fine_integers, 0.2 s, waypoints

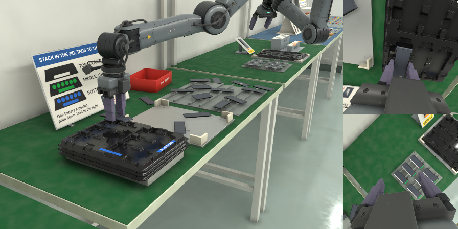R 427 -459 228, 41 -23 -88, -46 -89 2, 94. L 306 783 93, 0 0 -100, -11 99 0, 37. Base. Camera -451 1488 481, 57 -74 -36, -79 -61 1
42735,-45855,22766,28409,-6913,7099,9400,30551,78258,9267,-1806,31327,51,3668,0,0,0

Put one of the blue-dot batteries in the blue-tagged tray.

42751,-45865,22781,28409,-6913,7099,9400,30489,78334,8615,-1795,31329,51,0,22,16,0
